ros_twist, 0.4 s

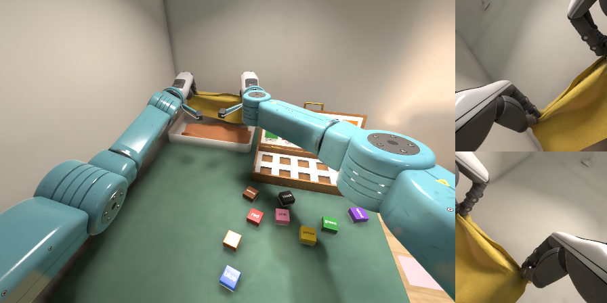R 830 -61 163, 72 -3 -69, 69 -3 72, 0, tips 16 35 123, 21 46 124, 3 43 124. L 857 122 155, 75 -10 -65, -65 9 -76, 0, tips 12 -42 123, 21 -47 124, 4 -56 123. Base. Head 0 40. Camera 174 0 460, 76 0 -64, 0 -100 0

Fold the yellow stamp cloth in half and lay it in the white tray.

right_twist: {linear: {x: 0.016, y: -0.001, z: -0.046}, angular: {x: 0.00, y: -0.01, z: 0.01}}
right_gripper: {position: 0.000}
right_thumb: {thumb_x: 0.000, thumb_y: 0.000, thumb_z: 0.000}
right_index: {index_x: 0.000, index_y: 0.000, index_z: 0.000}
right_middle: {middle_x: 0.000, middle_y: 0.000, middle_z: 0.000}
left_twist: {linear: {x: 0.001, y: 0.004, z: -0.056}, angular: {x: -0.01, y: -0.05, z: 0.02}}
left_gripper: {position: 0.000}
left_thumb: {thumb_x: 0.000, thumb_y: 0.000, thumb_z: 0.000}
left_index: {index_x: 0.000, index_y: 0.000, index_z: 0.000}
left_middle: {middle_x: 0.000, middle_y: 0.000, middle_z: 0.000}
cmd_vel: {linear: {x: 0.000, y: 0.000}, angular: {z: 0.000}}
head: {pan: 0.00, tilt: 0.00}
